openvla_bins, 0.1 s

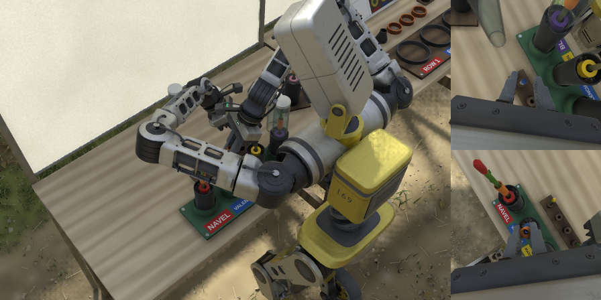R 12 1 1355, -38 69 61, -35 -73 59, 16. L 48 -70 1530, 59 51 63, 0 78 -63, 29. Base. Camera 1261, -3 -62 -78

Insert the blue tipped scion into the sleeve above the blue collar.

128 129 129 128 128 128 0 128 130 130 128 128 128 68 128 128 128
